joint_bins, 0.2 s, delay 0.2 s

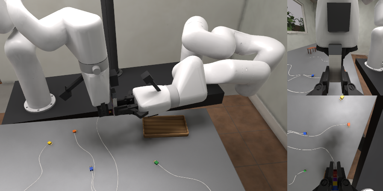R joints 84 -18 -43 138 -13 54 135, 358 -77 924, 0 4 -100, -100 -9 0, 8. L joints -65 103 82 158 33 -12 -136, 358 -20 919, 9 -100 0, -100 -9 0, 24. Camera 931 -78 1420, -76 17 -62, 22 98 0

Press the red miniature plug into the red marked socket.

128 128 127 128 129 128 127 0 128 128 128 128 128 128 128 0
